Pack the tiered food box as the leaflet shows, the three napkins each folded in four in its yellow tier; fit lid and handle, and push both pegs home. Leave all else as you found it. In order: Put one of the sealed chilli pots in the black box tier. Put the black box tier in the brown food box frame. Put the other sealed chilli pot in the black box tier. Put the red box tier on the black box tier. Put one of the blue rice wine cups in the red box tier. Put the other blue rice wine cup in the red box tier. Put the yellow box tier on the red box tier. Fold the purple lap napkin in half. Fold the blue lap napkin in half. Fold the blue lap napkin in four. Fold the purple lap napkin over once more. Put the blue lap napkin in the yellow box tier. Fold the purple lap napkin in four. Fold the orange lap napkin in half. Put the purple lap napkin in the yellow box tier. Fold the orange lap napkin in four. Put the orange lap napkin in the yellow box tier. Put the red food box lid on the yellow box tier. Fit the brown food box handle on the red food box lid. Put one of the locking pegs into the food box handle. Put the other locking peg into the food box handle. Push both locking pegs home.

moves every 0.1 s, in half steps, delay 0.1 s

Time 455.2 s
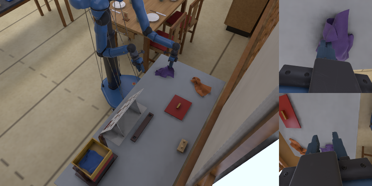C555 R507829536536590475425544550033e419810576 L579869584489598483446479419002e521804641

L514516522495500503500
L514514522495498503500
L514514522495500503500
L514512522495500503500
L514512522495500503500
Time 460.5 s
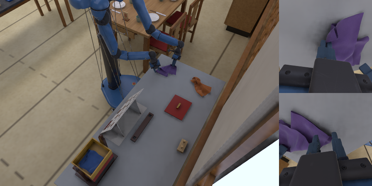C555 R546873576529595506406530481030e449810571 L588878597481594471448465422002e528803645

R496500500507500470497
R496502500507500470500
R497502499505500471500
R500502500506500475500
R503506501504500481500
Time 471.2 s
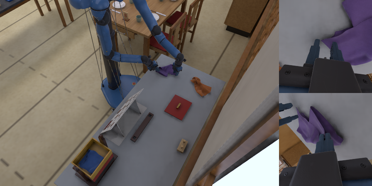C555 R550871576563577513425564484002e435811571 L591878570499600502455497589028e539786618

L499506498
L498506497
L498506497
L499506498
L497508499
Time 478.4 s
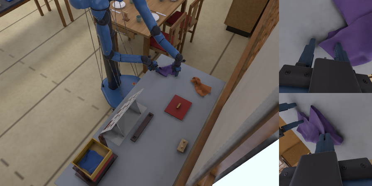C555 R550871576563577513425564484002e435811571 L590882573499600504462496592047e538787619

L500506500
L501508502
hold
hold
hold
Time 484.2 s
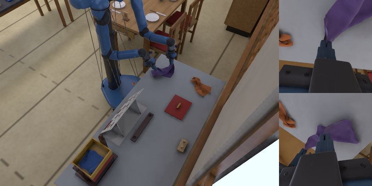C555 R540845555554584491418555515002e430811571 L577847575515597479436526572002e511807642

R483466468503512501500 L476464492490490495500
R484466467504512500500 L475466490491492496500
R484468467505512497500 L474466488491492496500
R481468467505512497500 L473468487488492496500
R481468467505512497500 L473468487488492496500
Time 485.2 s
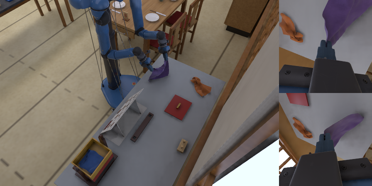C555 R530828538556582486426556537002e429811573 L563829570527589464428544554002e502810648

R483468466504512495500 L474468488490492495500
R481468467505512497500 L471466488488492496500
R483468468505512497500 L472466489489492497500
R483468468504512495500 L474468488491492496500
R484472470504512495500 L476470489490492495500
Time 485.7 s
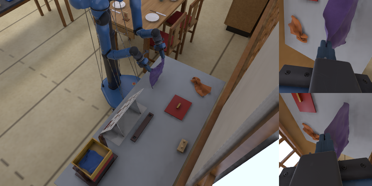C555 R524818527558580483434557549002e431811572 L554819566535583457426553542002e498810651

R485474472505510497500 L477474491491492496500
R488478477503508498500 L481478493493494497500
R492486484502506499500 L487484494494496499500
R497492492 L493492497
L497498499499500498500
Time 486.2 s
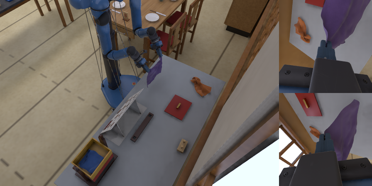C555 R521813521558579482439558555002e433811571 L549813564539579453426557535002e497811651

L500498500
hold
hold
L500500500
hold
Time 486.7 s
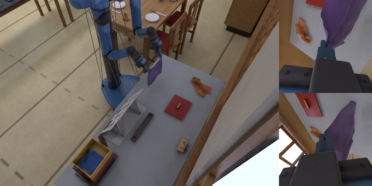C555 R521812521558579481440558555002e433811571 L549812564540579453426558534002e497811652

hold
hold
hold
hold
hold
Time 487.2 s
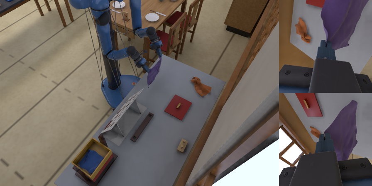C555 R521812521558579481440558555002e433811571 L549813564540579453426558534002e497811652

hold
hold
hold
hold
hold
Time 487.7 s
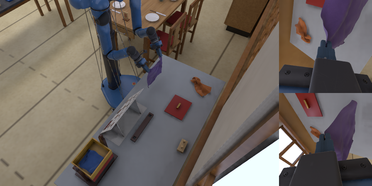C555 R521812521558579481440558555002e433811571 L549813564540579453426558534002e497811652

hold
hold
hold
hold
hold
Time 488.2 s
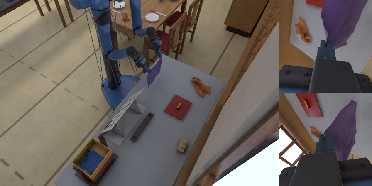C555 R521812521558579481440558555002e433811571 L549813564540579453426558534002e497811652

hold
hold
hold
hold
hold
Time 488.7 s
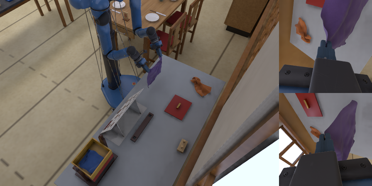C555 R521812521558579481440558555002e433811571 L549813564540579453426558534002e497811652

hold
hold
R501500497504500500500 L502500499498500504500
R502502496509498499500 L504502500495502508500
R506504494512498500500 L508504497495502510500
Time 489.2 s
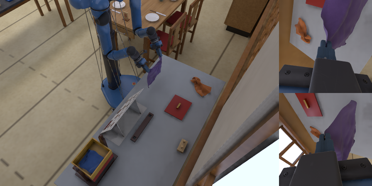C555 R521813521559579483440557556002e434811571 L549813564539579453425557534002e497811652

R507504493513498499500 L510504496493502511500
R506504491516496499500 L512504497492502514500
R506504491519496500500 L512504497492504517500
R508504490519496500500 L511504495492504517500
R508504490518496498500 L512504497491502515500
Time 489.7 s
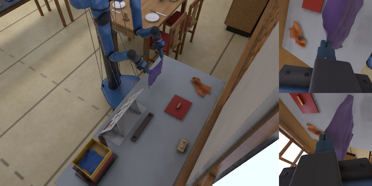C555 R523814519560580497438548562002e440811565 L552814563526580446419548533002e500810650

R508504490518498498500 L512504497491502515500
R509504492519498500500 L511504498492504517500
R507504493519496500500 L510504496493504516500
R505504492516496499500 L510504496494504513500
R505502492512498500500 L508502497495502510500
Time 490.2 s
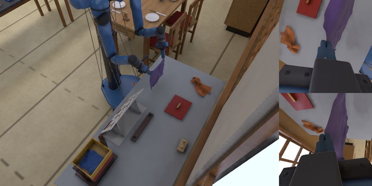C555 R525815516560579512437538567002e443810560 L555815562513579440414539532002e503810649

R504502495507498500500 L506500498495500508500
hold
R500500500502500499500
hold
hold
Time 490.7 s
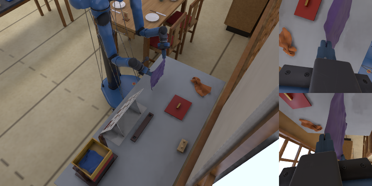C555 R526816515561577518436534568002e445810557 L557816562508578437412535532002e504810649

hold
hold
hold
R498498501
hold
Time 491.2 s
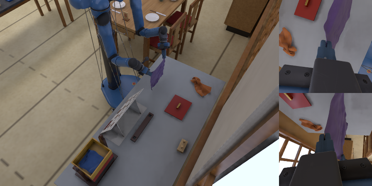C555 R526816515561577518436535568002e445810558 L557816561508578437412535532002e504810649

hold
R500500500
hold
hold
R506500498501500502500 L504500500501502502500
R511500495499500503500 L511502498502502503500
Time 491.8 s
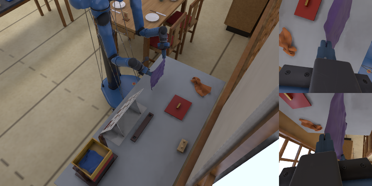C555 R526816515561577518436535568002e445810558 L557816562508578437412535532002e504810649

R517502494499498506500 L519502493504502502500
R524504492500498507500 L525504491506502501500
R527504490500498507500 L527504490507502503500
R530504488500496507500 L529506489507502503500
R530504488500496507500 L531504490508504502500
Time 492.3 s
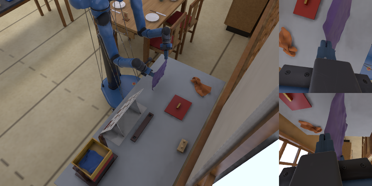C555 R532817513556581519432531567002e452807552 L563817559504581441412531536002e511807643

R530504488498498508500 L531504490508504502500
R530504488498498508500 L531504490507504503500
R530502488498496508500 L531504490507504503500
R530504488498496508500 L531504490509502504500
R529506489498498508500 L531506490509502504500
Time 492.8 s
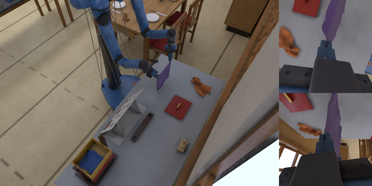C555 R540818510549585520428527565002e459804547 L571818556500584446413527541002e518804637

R524512492498498508500 L526512493510504501500
R518520495495498508500 L518520498511504498500
R504524502494498506500 L503526505508502497500
R490526511493498504500 L490528511505500497500
R482528513492500503500 L484528515504498495500
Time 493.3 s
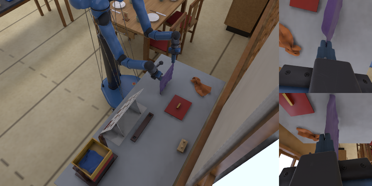C555 R545823508542589518425523562002e463803546 L576824555499589454414522546002e522802633

R480526513494502502500 L481524514504498495500
R480526513495502503500 L481526514507500496500
R481528512495500503500 L481528512506500494500
R481528512494500502500 L481528512504500495500
R480524513494500502500 L481526514502500496500
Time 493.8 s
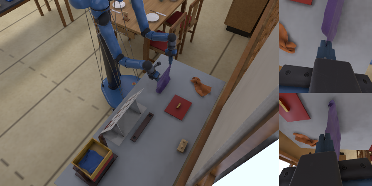C555 R540831512540591513425525561002e457806552 L571831559504591458415525546002e515805638

R478522514494502502500 L479522516504498495500
R476522515494502502500 L477522517504498495500
R476520515494500502500 L476520518504500495500
R476518515494500499500 L475518516501500494500
R475518516494502499500 L476516515501498494500
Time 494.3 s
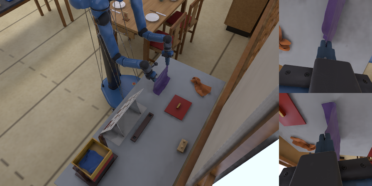C555 R534837516540591507425528560002e449809559 L565838563508591460416527546002e508808644

R473516517494502499500 L476516518502498496500
R473514517493500500500 L474514519501500494500
R475514516 L474514519501500494500
R475516516496502500500 L474516519503498493500
R472516515494502499500 L475516516
